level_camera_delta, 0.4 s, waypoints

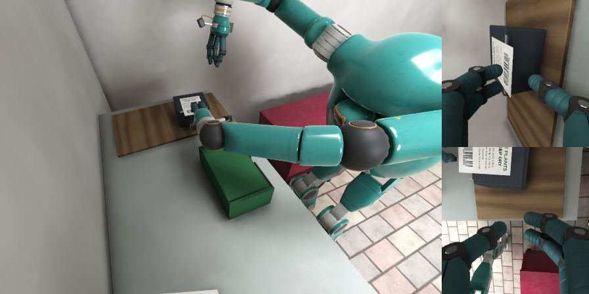R -21 333 801, -17 96 -23, -42 14 90, 20, tips 0 -19 146, 12 18 146, -12 18 146. L -77 440 599, -26 40 88, 13 91 -38, 30, tips 0 24 146, 12 -23 147, -12 -23 147. Base. Camera 530, 0 70 72, 100 0 0

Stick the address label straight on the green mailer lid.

R500501499500500500501t500499500i500500500m500500500 L485504531t500500500i500500500m500500500 B500500500
